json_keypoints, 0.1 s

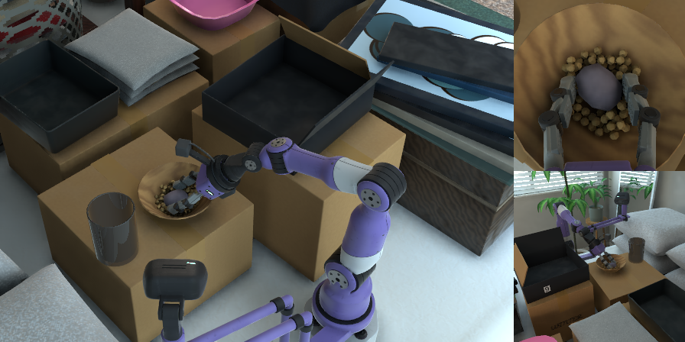R 328 131 223, 60 40 -69, 63 -77 10, 44. Camera -522 766 1383, 49 -49 -72, -69 -73 3
{"arm": {"points": [255.9, 83.6, 306.7, 308.0, 156.0, 220.2, 348.2, 106.2, 226.6]}}

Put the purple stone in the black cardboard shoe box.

{"arm": {"points": [255.2, 83.2, 317.3, 312.0, 149.4, 231.4, 342.5, 111.6, 236.3]}}
